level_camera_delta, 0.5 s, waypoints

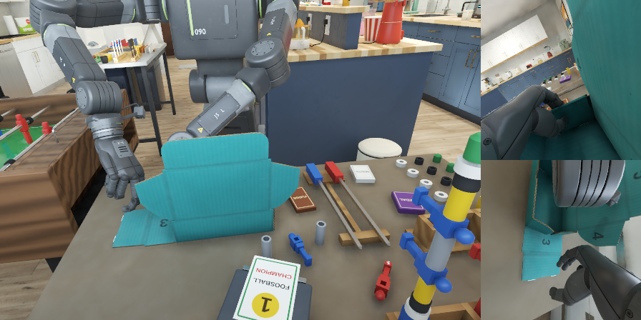R -289 371 519, -39 91 -14, 81 27 -53, 43, tips 15 18 125, 23 76 126, 6 76 125, -10 41 65, -21 40 59. L 36 405 548, 46 87 -18, -89 43 -16, 6, tips 17 -38 123, 23 -59 125, 6 -59 125, -10 -44 57, -22 -41 51. Base. Camera 450, -3 48 87, 100 5 0

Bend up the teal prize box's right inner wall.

R502517494515479463501t500500500i500500500m500500500r500500500l500500499 L502515502498500500494t500486495i499507498m499506497r500501499l501500501 B500500500
